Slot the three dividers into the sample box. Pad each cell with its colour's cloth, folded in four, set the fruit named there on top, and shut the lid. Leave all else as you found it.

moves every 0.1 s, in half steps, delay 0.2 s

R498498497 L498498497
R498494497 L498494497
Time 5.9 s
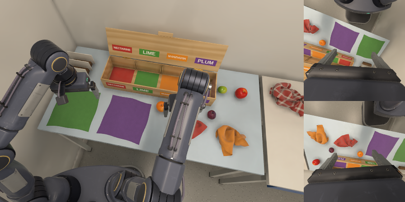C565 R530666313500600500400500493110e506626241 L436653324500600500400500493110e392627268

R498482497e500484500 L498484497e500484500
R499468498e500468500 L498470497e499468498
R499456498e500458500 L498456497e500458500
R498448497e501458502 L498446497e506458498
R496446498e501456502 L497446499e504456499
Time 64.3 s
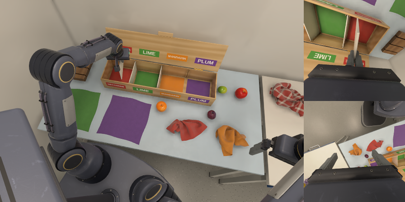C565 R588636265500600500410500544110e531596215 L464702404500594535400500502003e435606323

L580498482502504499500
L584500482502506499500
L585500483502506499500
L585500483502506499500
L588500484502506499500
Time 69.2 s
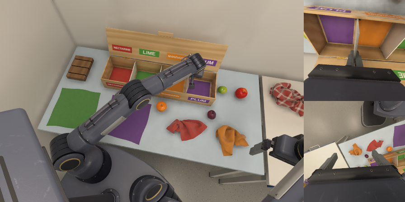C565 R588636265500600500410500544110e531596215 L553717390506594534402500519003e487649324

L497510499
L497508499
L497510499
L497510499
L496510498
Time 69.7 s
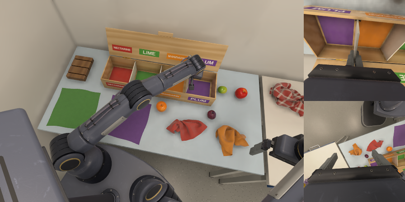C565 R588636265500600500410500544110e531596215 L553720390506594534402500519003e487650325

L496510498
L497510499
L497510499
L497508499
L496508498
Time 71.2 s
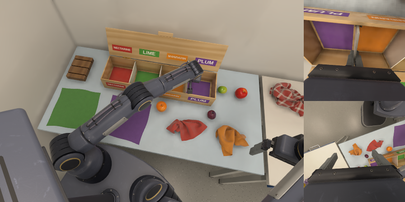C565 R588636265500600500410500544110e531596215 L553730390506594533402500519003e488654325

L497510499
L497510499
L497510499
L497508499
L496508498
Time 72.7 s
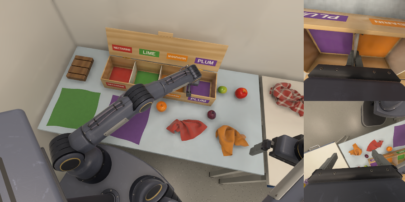C565 R588636265500600500410500544110e531596215 L553737390506594534402500519003e489658326

hold
hold
hold
L497498499500500500529
hold
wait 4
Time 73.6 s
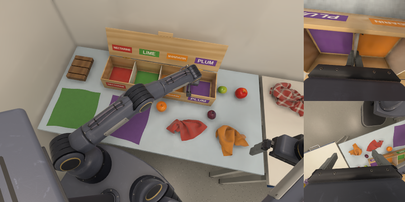C565 R588636265500600500410500544110e531596215 L553737390506594534402500519017e489658326

L498498497
hold
hold
L497484499500500500514
L497470499
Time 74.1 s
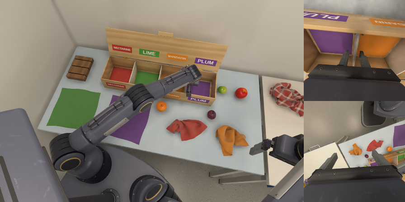C565 R588636265500600500410500544110e531596215 L553737390506594533402500519032e489658326

L497456499
L496448498
L496442498
L496438498
L487432492496492498500
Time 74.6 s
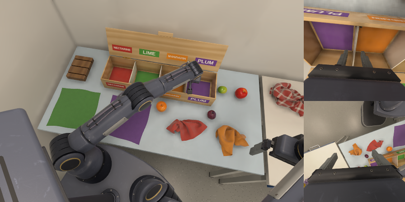C565 R588636265500600500410500544110e531596215 L553729390506594534402500519047e488654325

L474432484492484498500
L458434473488478501500
L445440465487478502500
L436448459487478502500
L433460458488476501500
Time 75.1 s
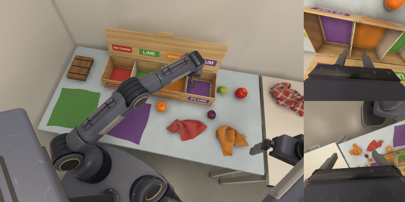C565 R588636265500600500410500544110e531596215 L548712387503596529400501509046e484642324

L433472461490474500500
L436482463492472498500
L438488465492470498500
L437490468493470497500
L435490469493472497500
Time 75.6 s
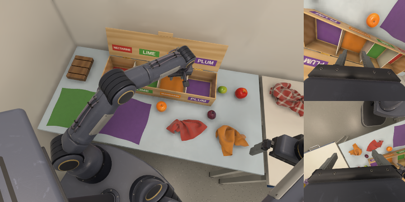C565 R588636265500600500410500544110e531596215 L530702376498598519401501483046e472621317

L433490466493472497500
L432492467493470497500
L434492467493470497500
L433492468495470496500
L430494468495470496500
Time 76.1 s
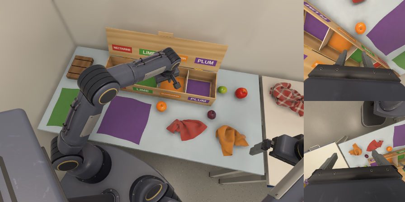C565 R588636265500600500410500544110e531596215 L515701368497599513408503460046e463611313

L427494467493472497500
L427494467493472497500
L424496467493470497500
L424496467493470497500
L425496468493472497500
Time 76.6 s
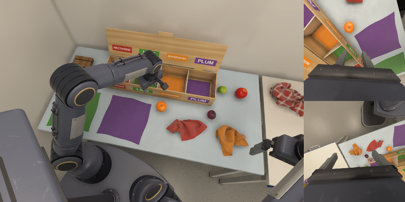C565 R588636265500600500410500544110e531596215 L495699359498600507424503435046e447601306

L430498472493474497500
L437498475496478498500
L447498478496482498500
L457498483497484499500
L465500487497488499500
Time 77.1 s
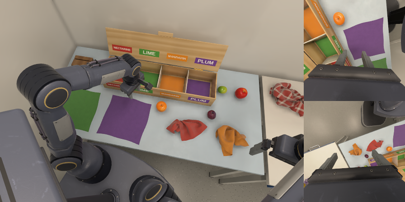C565 R588636265500600500410500544110e531596215 L477699351500600502442501419046e433596301

L480500492497494499500
hold
hold
L499498498
B500500501
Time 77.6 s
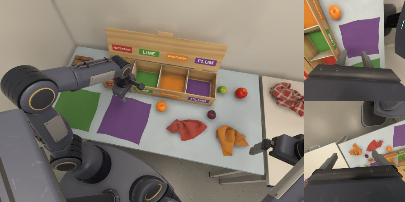C565 R588636265500600500410500544110e531596215 L472699349500600500448500414046e430595300

B500503510
B500508527
B501514544
B501518556
B501519562
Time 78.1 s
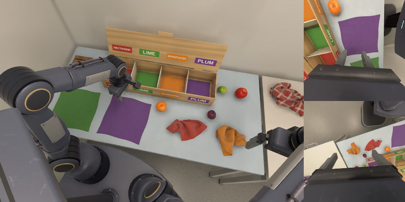C565 R583636276499600500407500537110e530596222 L462699351500600500455500411046e423595299

B500518560
B500515550
B500511537
B500505516
hold
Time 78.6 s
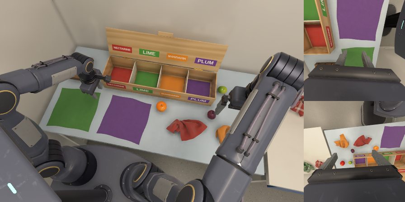C565 R566636303500600500402500519110e525596239 L432699353501600499473500404046e405595295

hold
hold
hold
hold
hold
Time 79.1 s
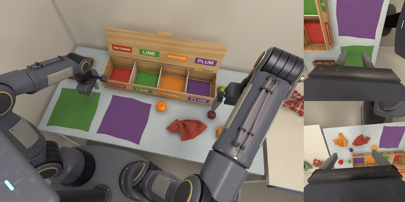C565 R566636303500600500402500518110e525596240 L432699353500600500473500404046e404595294

R488508501500494500460 L499504496
R477518506500490500460 L503508493
R468526510500484500460 L504512492
R462532511502480499500 L506514491
R453540513502476499460 L509518489
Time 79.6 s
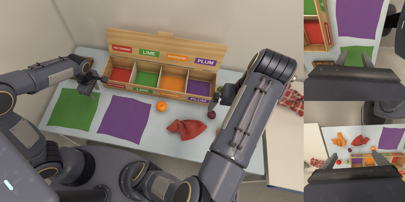C565 R562640305500600499401500511096e524596238 L432700352500600500473500404046e405596295

R445548515500474500464 L511522488
R443554519500470500500 L509526489
R440560522500468500500 L508528487
R437560521501466502500 L510526486
R437562521501466502500 L511526488
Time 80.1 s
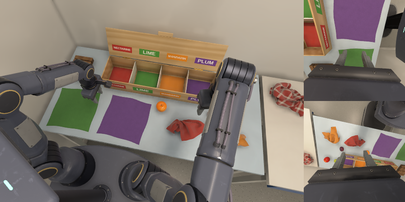C565 R548654310500600499401500485046e524597236 L435707349500600499473499404046e409596297

R439562520500466500500 L509528489
R437564521500466500500 L508530490500498500500
R439564520501466502500 L508530490
R440564519503466501500 L506528491
R440566519502466499500 L506528491
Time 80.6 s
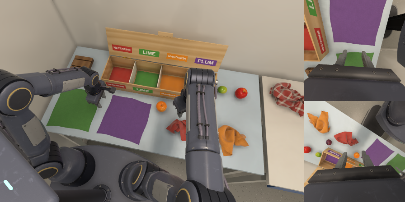C565 R532671316500600499411500455046e527597240 L438715347500600499474499403046e414598300

R441564520500466500500 L504528492
R441566520501466502500 L503530493
R441566520501468502500 L501530494
R440566519500470500500 L501528494
R439568520500470500500 L501528497
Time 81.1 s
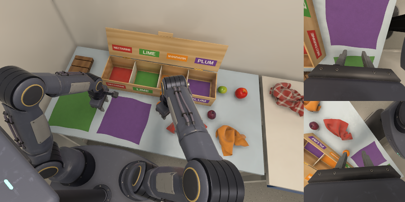C565 R517689322500600500429500430046e531598252 L439723346500600499474499403046e419601304

R435568522503472501500 L502530499
R434566523503474501500 L499530498
R429566524500474500500 L499530498
R431568523500474500500 L499530498
R440568522501476502500 L499530498
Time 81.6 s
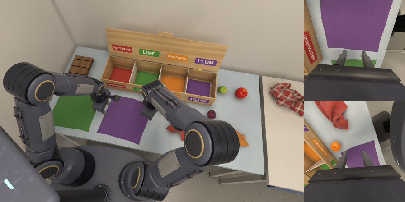C565 R499708328500600500449500414046e533602276 L440731345500600499474499403046e423605310

R445570518501476502500 L499530498
R457572515502476499500 L499530498
R468574510502476499500 L499530498
R483572504501482502500 L499528498
R494568499501490502500e490538553 L499526498
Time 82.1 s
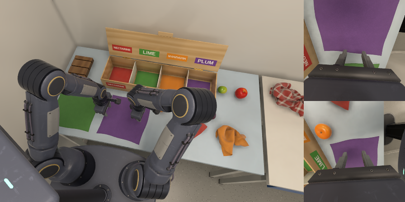C565 R487726333501600500468500405046e528609296 L440739345500600499474499403046e426608315

R499564498 L501522497
R502556499 L499518498
R499546498 L499516498
R499534498 L499512498
R499518498
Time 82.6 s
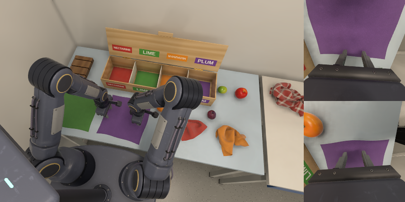C565 R486744333500600500474500403046e523620312 L440746345500600499474499403046e429614321

hold
hold
L499500498
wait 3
L502500499
hold
hold
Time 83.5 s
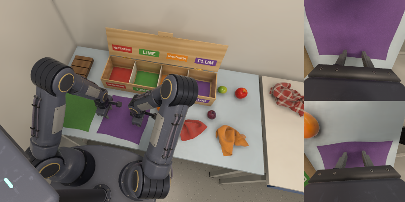C565 R486746333500600500474500403046e522621313 L440747345500600499474500403046e429614321

hold
R499502498 L499502498
R499510498 L499510498503498501500
R501518497 L499516498
R501520497 L499518498
R499516498 L499514498
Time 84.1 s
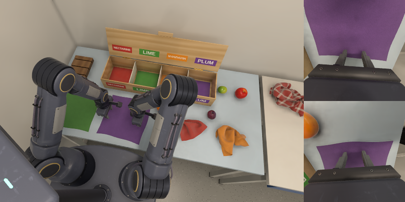C565 R486748333500600500474500403046e521622315 L440748345500600500475500403046e431616322

R499510498 L499508498
R499504498 L499504498
R499504498
hold
L499502498
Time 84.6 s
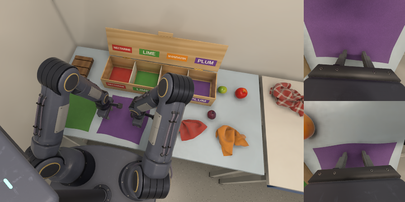C565 R486751333500600500474500403046e520624316 L440751345500600500475500403046e431617324

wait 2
R499504498500500500490 L499502498500500500490
R499502498500500500490 L499502498500500500490
R499502498500500500490 L499502498500500500490
R499502498500500500490
R499502498500500500490 L501504497500500500490
R499502498500500500490 L501502497500500500490
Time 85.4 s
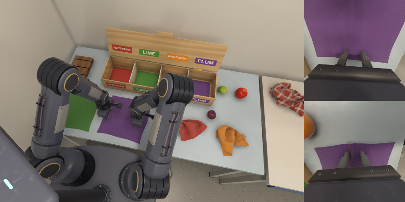C565 R486751333500600500474500403036e520624316 L440751345500600500475500403037e431617324

R499504498500500500490 L499502498500500500490
R501502497500500500490 L499504498500500500490
R501502497500500500490 L499502498500500500490
R501504497500500500492 L499502498500500500491
R499504498500498500493 L499504498500500500495
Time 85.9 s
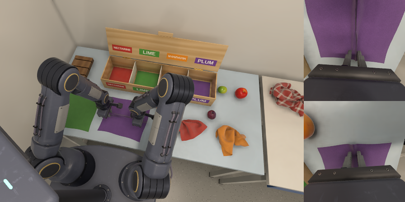C565 R486751333500600500474500403015e520624316 L440751345500600500475500403011e432617324

hold
R501502497500500500495
L498502497
hold
R501504497
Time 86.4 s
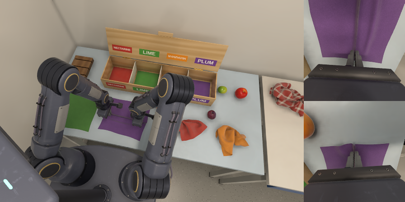C565 R485751333500600500475500403003e520624316 L440751346500600500475500403004e431617324

hold
L499504498
R501502497
hold
hold
R501504497
L498502497
hold
hold
R501502497 L499504498
hold
hold
R501504497
L498502497
hold
L499504498
hold
R501502497
hold
R501504497
L498502497
hold
hold
R501502497 L499504498
hold
hold
R501504497
L499502498
hold
hold
L499504498
R501502497
hold
R501504497
L499502498
hold
hold
L499504498
R501502497
hold
R501504497
L499502498
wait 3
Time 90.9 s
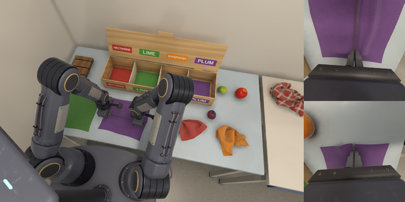C565 R485751333500600500475500403003e520624316 L440751345500600500475500403004e432617324

hold
R501496497 L498496497
R501488497499500498500 L499488496
R501478497 L499476496
R501470497 L498468497
R501466497 L498464497
R499466496 L499464496
R499466496 L498466494
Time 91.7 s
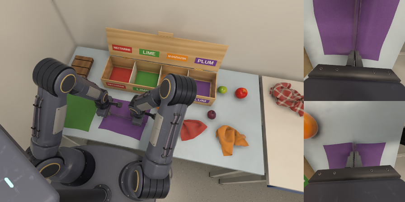C565 R486746333500600500475500403003e522620312 L440745345500600500475500403003e429612319

R499464496500498500500 L497466492500498500500
R498466494500496500500 L498466489
R499466491 L498466487500498500500
R498466489500496500500 L495468486500496500500
R497466488 L495468482500496500500
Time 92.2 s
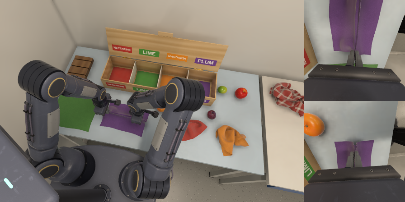C565 R485737332500600500476500403003e525615306 L439736343500600500476500403003e426606311

R497468485500496500500 L495468479500496500500
R496468483 L494468477
R496470483501496497500 L494470477500498500500
R496472483 L495474479500496500500
R497476485500498500500 L497478481
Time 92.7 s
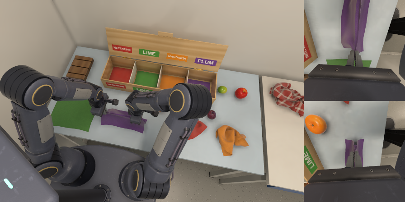C565 R485728329500600500479500402003e527610298 L438728338500600500479500402003e421600302

R498482489 L496484483
R498490494
L498498497
hold
hold
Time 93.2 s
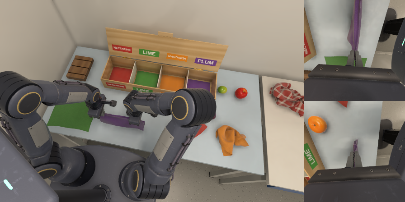C565 R484723326501600500481500402003e528608295 L438724335500600500481500402003e419598298

hold
hold
hold
hold
hold
